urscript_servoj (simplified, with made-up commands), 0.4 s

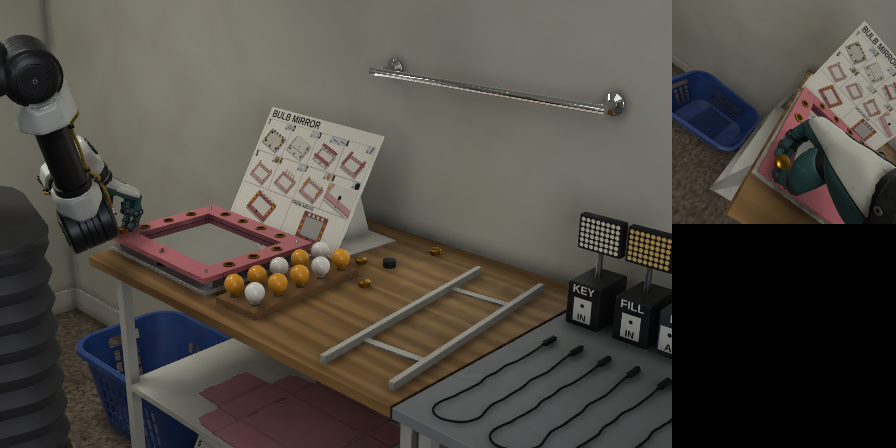R joints 11 16 88 -19 -85 69, 448 -430 56, 0 0 -100, 33 -94 0, 16, tips 14 29 124, 24 58 125, 6 63 125, -10 42 56, -22 42 51. Torso joints 399. Base. Camera -1563 92 779, 83 -45 -34, -48 -88 -1
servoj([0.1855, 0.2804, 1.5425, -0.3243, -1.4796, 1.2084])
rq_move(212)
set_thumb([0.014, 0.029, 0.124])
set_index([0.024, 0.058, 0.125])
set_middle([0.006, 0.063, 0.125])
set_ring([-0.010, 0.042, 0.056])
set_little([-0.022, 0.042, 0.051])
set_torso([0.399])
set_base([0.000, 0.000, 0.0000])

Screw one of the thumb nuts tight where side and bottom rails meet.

servoj([0.2238, 0.2541, 1.4971, -0.3762, -1.5464, 1.3015])
rq_move(252)
set_thumb([0.019, 0.058, 0.113])
set_index([0.022, 0.045, 0.120])
set_middle([0.006, 0.047, 0.118])
set_ring([-0.010, 0.043, 0.055])
set_base([0.000, 0.000, 0.0001])
